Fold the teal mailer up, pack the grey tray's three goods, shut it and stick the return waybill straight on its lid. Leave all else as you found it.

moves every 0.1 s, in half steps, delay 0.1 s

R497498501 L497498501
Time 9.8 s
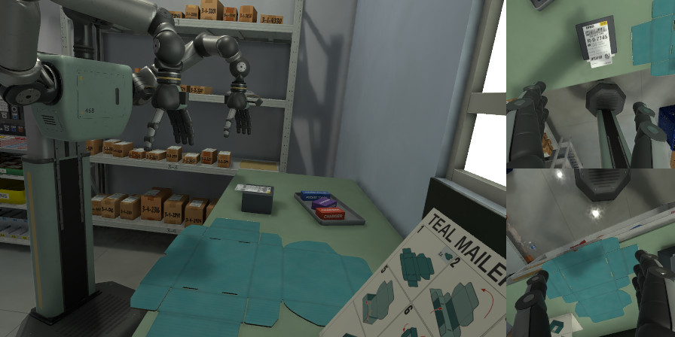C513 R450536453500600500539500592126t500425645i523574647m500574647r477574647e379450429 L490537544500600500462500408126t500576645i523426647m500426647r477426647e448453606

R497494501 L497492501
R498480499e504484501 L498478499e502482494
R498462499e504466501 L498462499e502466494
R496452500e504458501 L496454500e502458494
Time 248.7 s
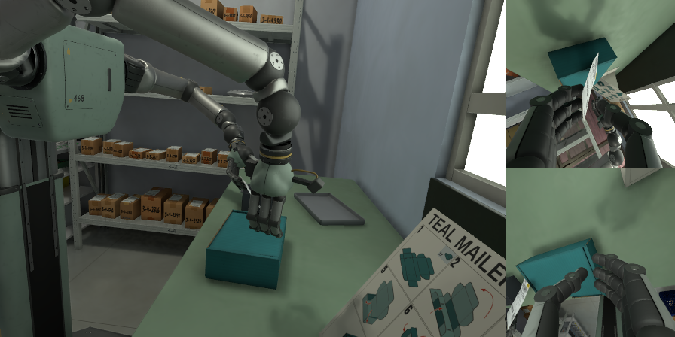C513 R517566398504598521459520411007t500486645i523512646m500511646r477512646e446468359 L504568487526549417587451499020t500519645i523482647m500482647r477482647e432502595

R497498497
L497496497r500500499
R497498497
hold
L496498499
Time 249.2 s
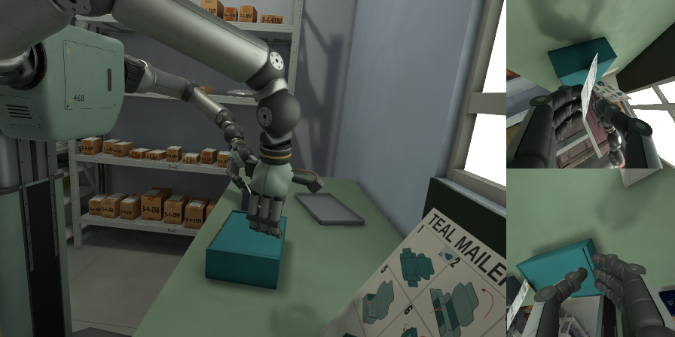C513 R517566398504598521459520411007t500486645i523512646m500511646r477512646e446468359 L504567486526549417587451499020t500519645i523482647m500482647r477482646e433502595

hold
Lt500497500i500503500m500504500r500502501
Lt500495500i500505500m500505500r500504501
Li500505500m500505500
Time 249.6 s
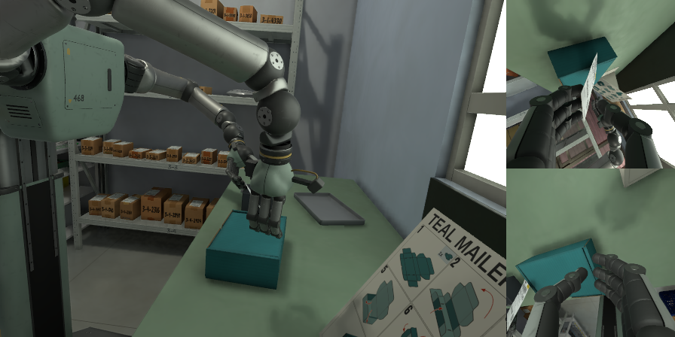C513 R517566398504598521459520411007t500486645i523512646m500511646r477512646e446468359 L504567486526549417587451499019t500519645i523482647m500483647r477482646e432502595

Lt500496500i500505500m500505500r500506500
Lt500496500i500505500m500505500r500506500
Lt500496500i500505500m500505500r500506500
Lt500496500i500505500m500506500r500506500
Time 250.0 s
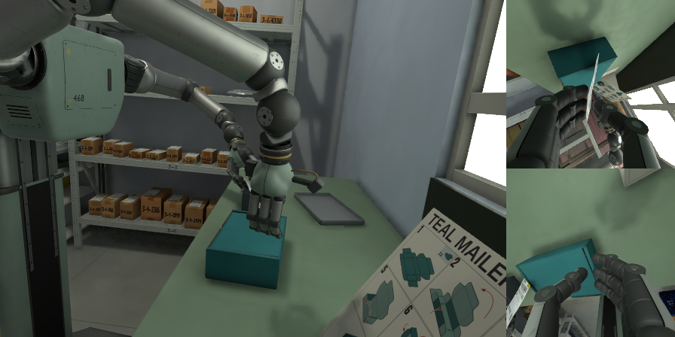C513 R517566398504598521459520411007t500486645i523512646m500511646r477512646e446468359 L504567486526549417587451499007t500514645i523488647m500489647r477488647e432502595

Lt500496500i500505500m500506500r500506500
Lt500496501i500505500
Lt500496500
Lt500498499i500501499m500502499r500501499
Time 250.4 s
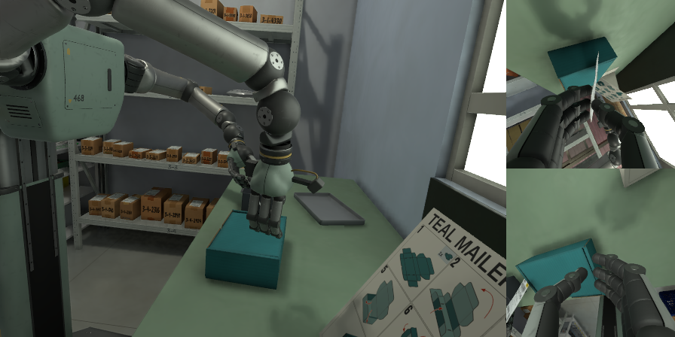C513 R517566398504598521459520411007t500486645i523512646m500511646r477512646e446468359 L504567486526549417587451499000t500510645i523494647m500494647r477495647e432502595

Lt500495497i500501498m500505497r500502498
Lt500493496i500502498m500507497r500504498
Li500502499m500506497r500503499
Li500502499m500507497
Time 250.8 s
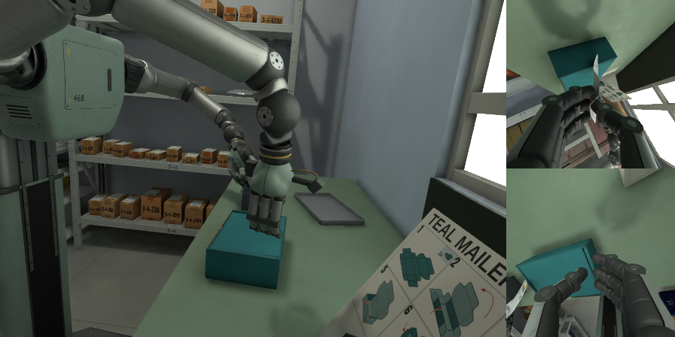C513 R517566398504598521459520411007t500486645i523512646m500511646r477512646e446468359 L504567486526549417587451499000t500508644i523497645m500494647r477496646e432502595

Lt500493497i500502500
Lm500508497
hold
hold
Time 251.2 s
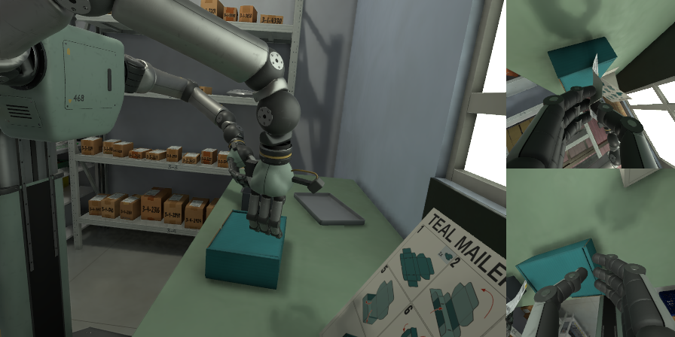C513 R517566398504598521459520411007t500486645i523512646m500511646r477512646e446468359 L504567486526549417587451499000t500508644i523498645m500494647r477498646e432502595

L499472493509496493500
L500448485517492485500
L503442475521490480500
L509446461523490479500
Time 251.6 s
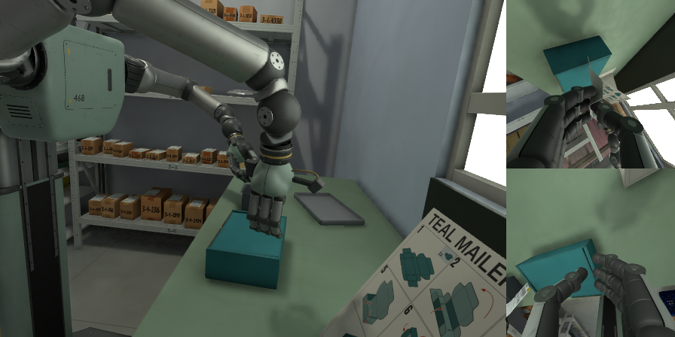C513 R517566398504598520459520411007t500486645i523512646m500511646r477512646e446468359 L504562485531552420585447498000t500508644i523499645m500494647r477498646e432500596

L521462437525490480500e569496463
L531480418526488478500
L535488406527488476500
L529492400526488478500
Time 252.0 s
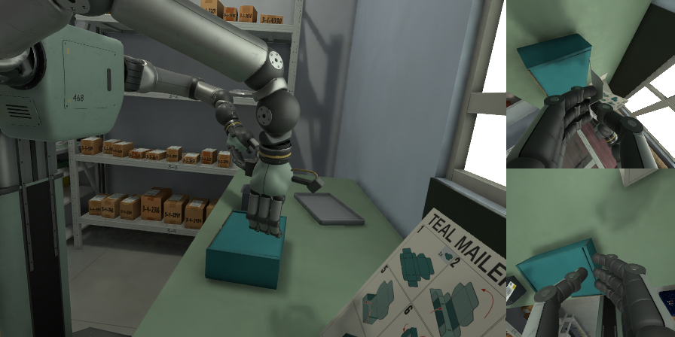C513 R517566398504598520459520411007t500486645i523512646m500511646r477512646e446468359 L509554473546559434575435493000t500508644i523499645m500494647r477498646e444500588

L517496397523488481500
L505500396517490483500
L494506396514492486500e583498372
L489506403513494490500m500509496r500500501
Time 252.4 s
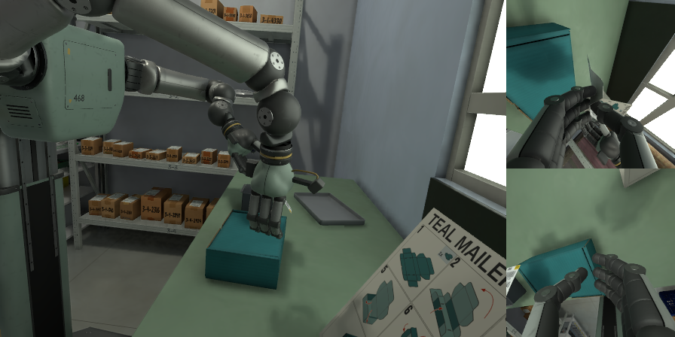C513 R517566398504598521459520411007t500486645i523512646m500511646r477512646e446468359 L515554451559562448566426487000t500508644i523499645m500494647r477498646e467502565

L490502440
L493500480503498497500
Lr500502499
hold
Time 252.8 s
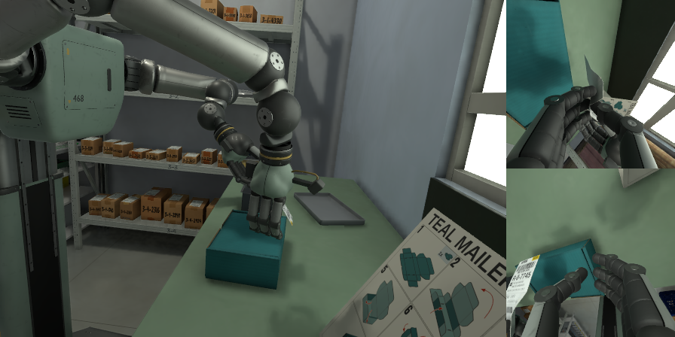C513 R517566397504598521459520411007t500486645i523512646m500511646r477512646e446468359 L514555437564562454562424484000t500508644i523499645m500494647r477497647e476501547

hold
hold
L500500500
L499502502
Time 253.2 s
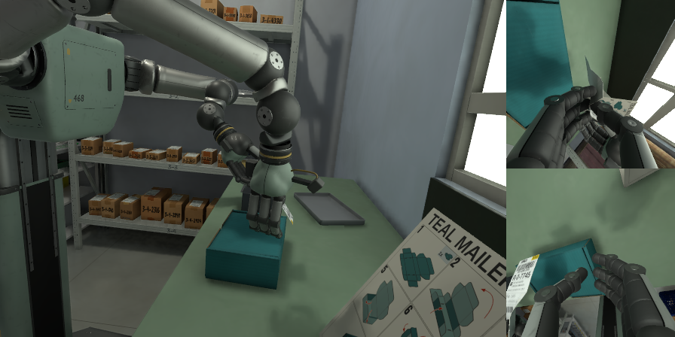C513 R517566398504598521459520411007t500486645i523512646m500511646r477512646e446468359 L513555438564562454562423484000t500508644i523499645m500494647r477498646e476501547

hold
hold
hold
hold
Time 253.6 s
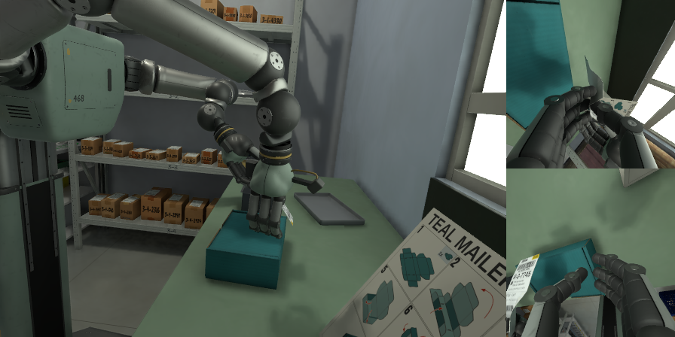C513 R517566398504598521459520411007t500486645i523512646m500511646r477512646e446468359 L514555438564562454562423484000t500508644i523499645m500494647r477498646e476501547

R496502505497516501500 L486508503509504499500
R495506513497532503500 L474520505516508498500t500493497r500500501
R494506515497538503500 L471526503514506497500
R496506516497538503500 L473526504509502499500
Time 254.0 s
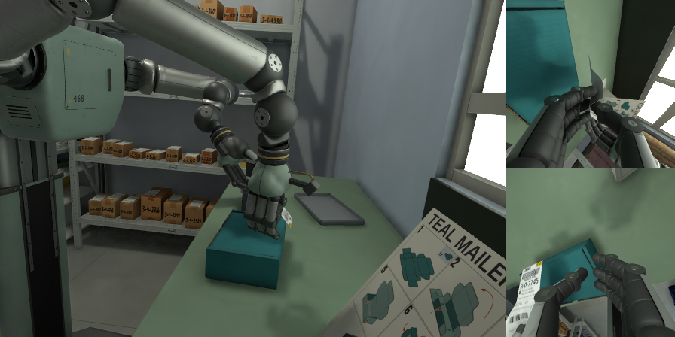C513 R517567399505598518446518418007t500486645i523512646m500511646r477512646e446469359 L511559439563564456561424476000t500508644i523499645m500494647r477497647e477501546

R496506516497538503500 L472526506504502500500i500501500m500510496r500501499
R496506516497538503500 L474526505m500509496r500504497
R496504516496538505500 L476524506
R496506516496538505500 L475524503499500502500
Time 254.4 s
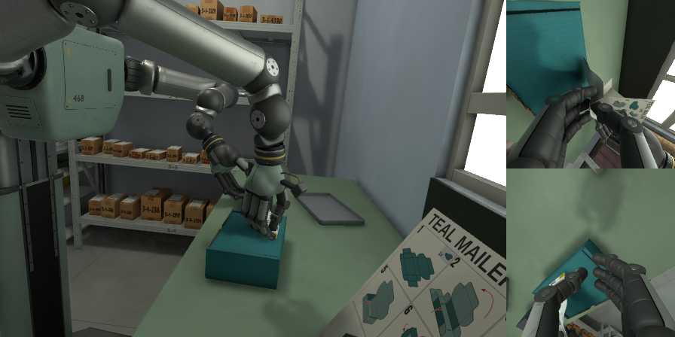C513 R517568402508599514424515437007t500486645i523512646m500511646r477512646e447471359 L505565439563565457560425473000t500508644i523499645m500494647r477499646e477504544

R496506516497538503500 L480524503501500503500m500510496r500501500
R494506515497538503500 L481524503500500504500
R494506515497538503500 L482524501500500504500
R496506516495538502500 L484524502500500504500
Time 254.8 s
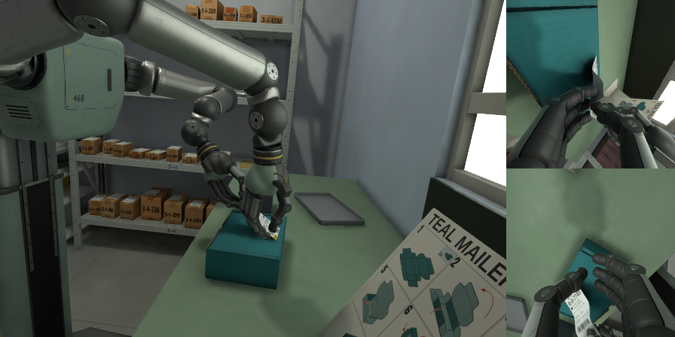C513 R516570405508599509408511461007t500486645i523512646m500511646r477512646e449473362 L501571440561567458562427473000t500508644i523500645m500494647r477499646e476507545

R497506514495536502500 L488522502500500504500
R496506516497538503500 L490522504502500505500
R497506514497538503500 L488522502502500505500
R495504513496536505500 L489520500500500504500
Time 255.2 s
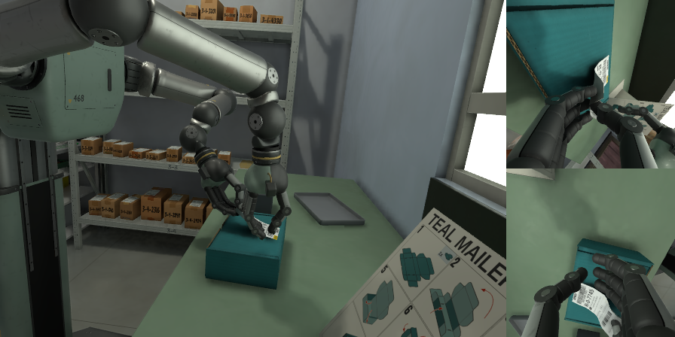C513 R516572408508600503401508489007t500486645i523512646m500511646r477512646e452476365 L499576441558570458565429472000t500508644i523500645m500494647r477499646e476510545

R496506516497538503500 L494512500500500504500
R497506514497536503500
R497502507497522501500
hold
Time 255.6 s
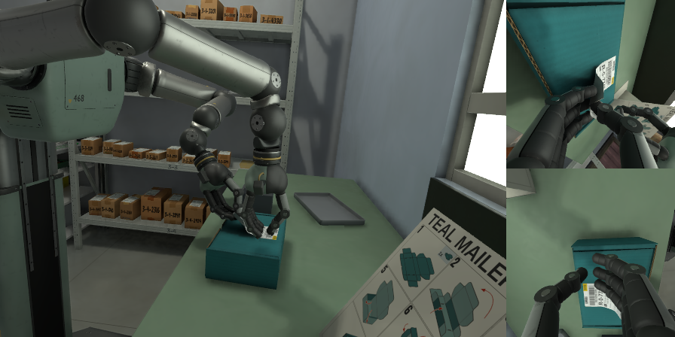C513 R515573411505600499401505515007t500486645i523512646m500511646r477512646e454478370 L498579441557571458567431472000t500508644i523500645m500494647r477499646e475511545

R496498499500500500500
hold
hold
hold
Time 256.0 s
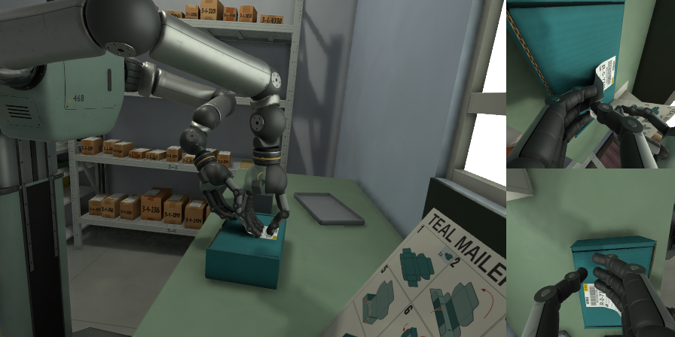C513 R515573411505600499401505516007t500486645i523512646m500511646r477512646e454479371 L498578441557571458567431472000t500508644i523500645m500494647r477499646e475511545

R497498501
L498496499
R497498501
Lm500511495r500500499
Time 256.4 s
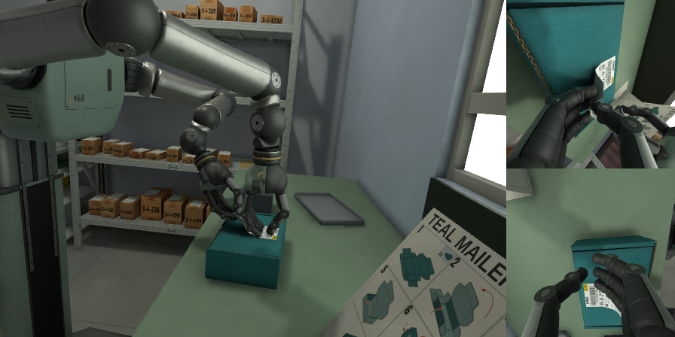C513 R515573411505600499401505516007t500486645i523512646m500511646r477512646e454479371 L498578441557571458567431472000t500508644i523500645m500494647r477499646e475511545

L496498500
hold
R500502517
R506508545 L498498499
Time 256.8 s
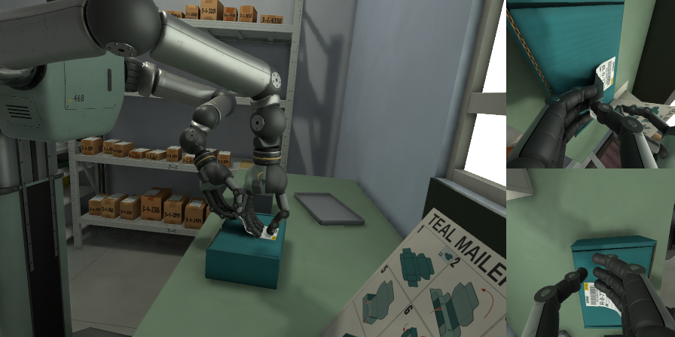C513 R515573412505600499401505516007t500486645i523512646m500511646r477512646e454479371 L498578441557571458567431472000t500508644i523500645m500494647r477498646e475511545

R510512566
R510512571e520512568
R510512571e517508571
R509514568e515516571 Lt500492497r500500501
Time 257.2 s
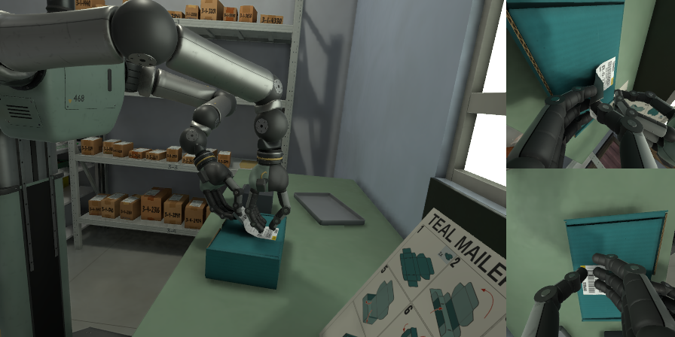C513 R518576426505600499401505516007t500486645i523512646m500511646r477512646e458481382 L498578441557571458567431472000t500508644i523500645m500494647r477498646e475511545

R506522554
R503534531
R499536508
R498528499
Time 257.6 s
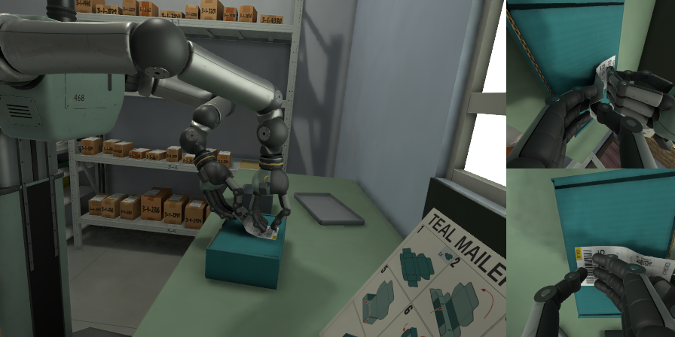C513 R519582436505600499401505516007t500486645i523512646m500511646r477512646e460485394 L498578441557571458567431472000t500507644i523500645m500494647r477497647e475511545

R496518499
hold
Rm500501501r500500501
hold
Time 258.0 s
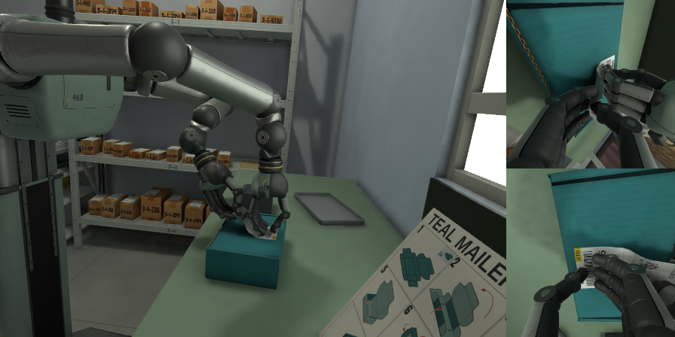C513 R520583436506600499402506516006t500487645i523511646m500511646r477511646e460487394 L498578441557571459567431472000t500507645i523500645m500494647r477497647e475511545

Ri500500501
Lt500496499m500506498
Lt500500499m500501500r500501500
Lt500501500i500499500m500499500r500499500
